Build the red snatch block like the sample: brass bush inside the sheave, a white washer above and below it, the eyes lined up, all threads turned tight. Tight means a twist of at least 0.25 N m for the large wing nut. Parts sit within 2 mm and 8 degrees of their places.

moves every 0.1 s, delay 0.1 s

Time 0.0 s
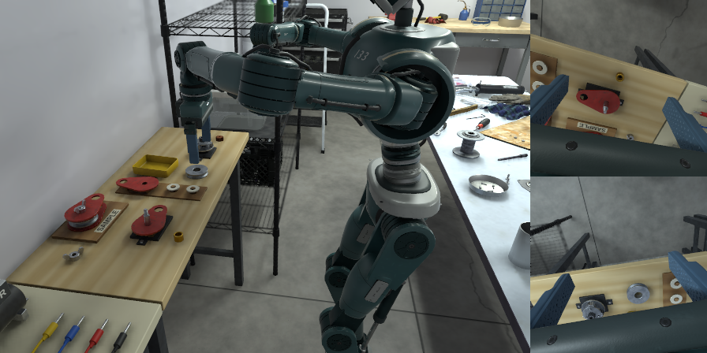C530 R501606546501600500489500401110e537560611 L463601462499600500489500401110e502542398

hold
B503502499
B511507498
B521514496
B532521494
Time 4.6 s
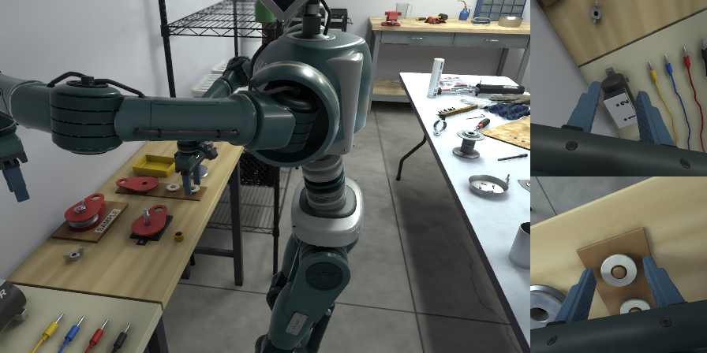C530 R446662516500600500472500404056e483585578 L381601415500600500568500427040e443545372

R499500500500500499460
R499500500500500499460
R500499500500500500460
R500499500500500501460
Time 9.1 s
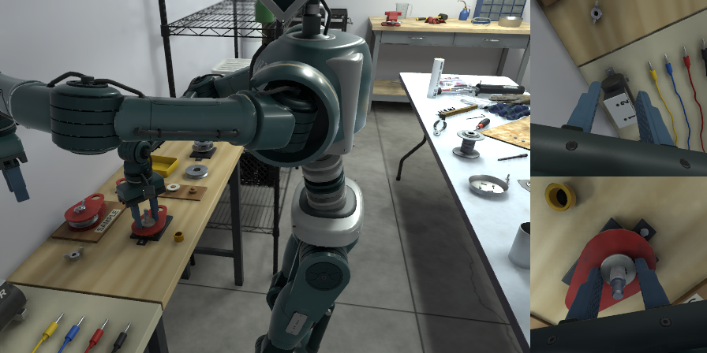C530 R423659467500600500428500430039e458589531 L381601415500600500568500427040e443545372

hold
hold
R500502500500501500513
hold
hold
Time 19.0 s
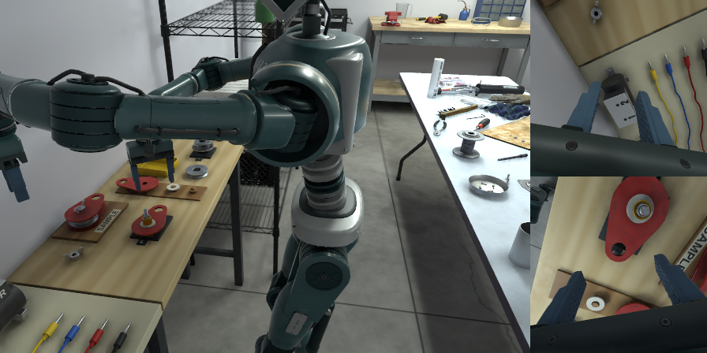C530 R429638490499600499413499452089e465580560 L381601415500600500568500427040e443545372

R515501561
R516501561
R516501561
R516501561
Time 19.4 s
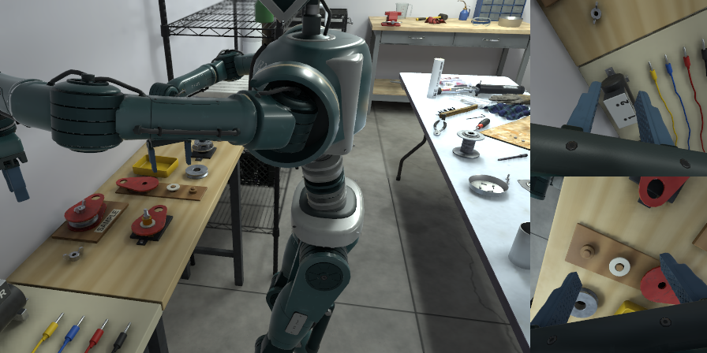C530 R434638512499600499413499452092e476578575 L381601415500600500568500427040e443545372

R515501560
R515504560
R513511555
R510526539
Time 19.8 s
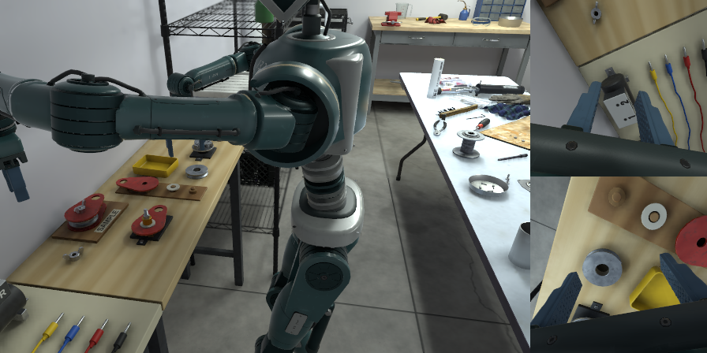C530 R442639540500600499413499452092e499575592 L381601415500600500568500427040e443545372

R505539520
R502538507
R500527502501500500500
R500514500
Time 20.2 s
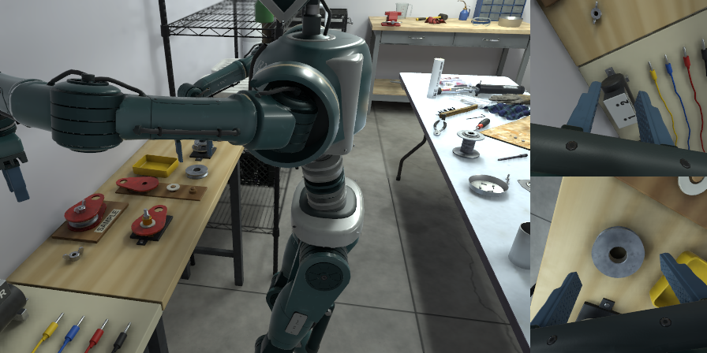C530 R444652548500600499412500452092e502578592 L381601415500600500568500427040e443545372

hold
hold
hold
R500510500
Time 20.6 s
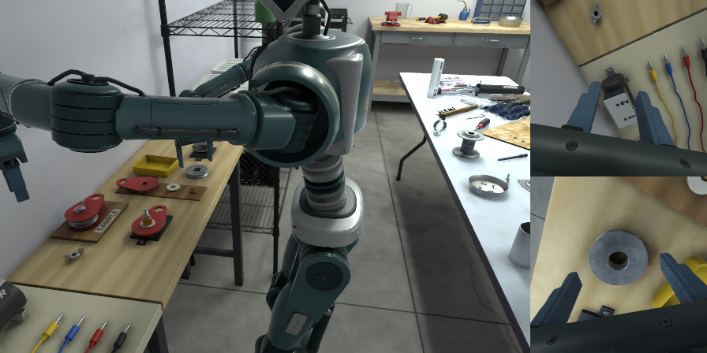C530 R444655548500600500413500452092e502579591 L381601415500600500568500427040e443545372

R499521500
R500526500
R500522501
R500513500
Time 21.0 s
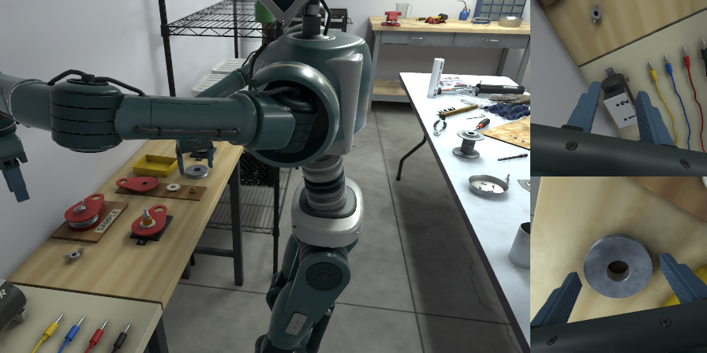C530 R444664548500600500412500452092e501583590 L381601415500600500568500427040e443545372

hold
hold
hold
R500500500500500500460
R500500500500500500460
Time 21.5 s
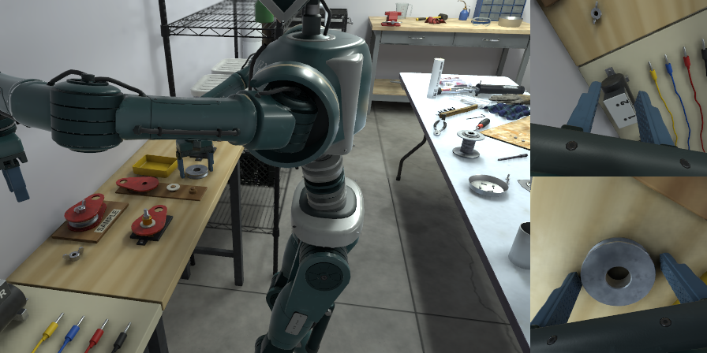C530 R444666548500600500412500452090e501584590 L381601415500600500568500427040e443545372

R500500500500500500460
R500500500500500500460
R500500500500500500490
R500500500500500500490
R500500500500500500490
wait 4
R500487500
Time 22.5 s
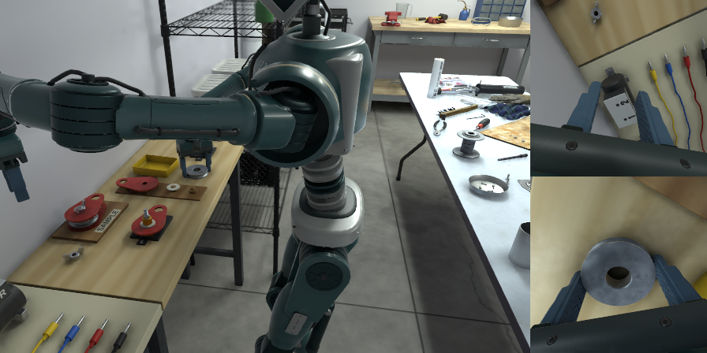C530 R444666548500600500412500452075e500584590 L381601415500600500568500427040e443545372

R500473500
R499455500
R499444497e501477506
R496444485
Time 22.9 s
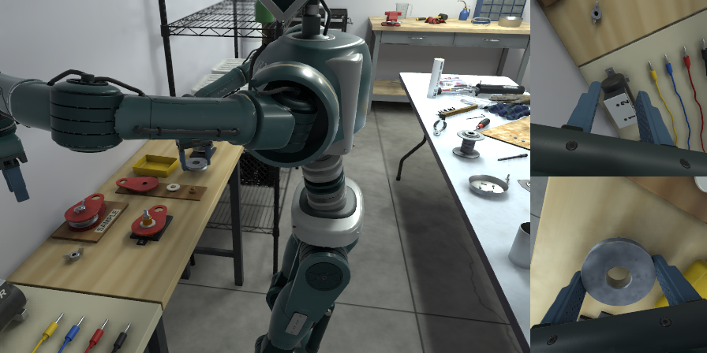C530 R444653548500600500412500452075e502577592 L381601415500600500568500427040e443545372

R492454470
R488473453
R485488443
R485497439
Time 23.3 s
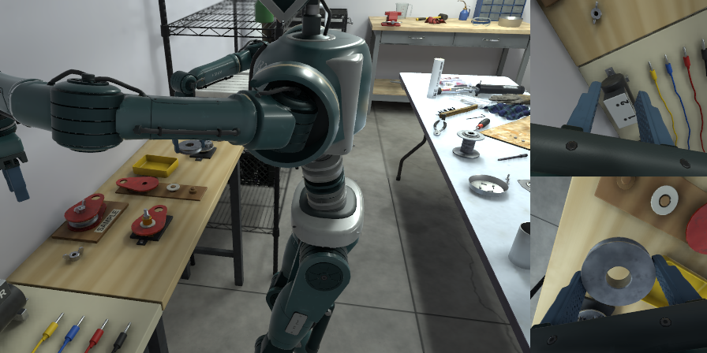C530 R440638534500600500413500452075e490576586 L381601415500600500568500427040e443545372

R484498438
R484499439
R484499438
R485499438
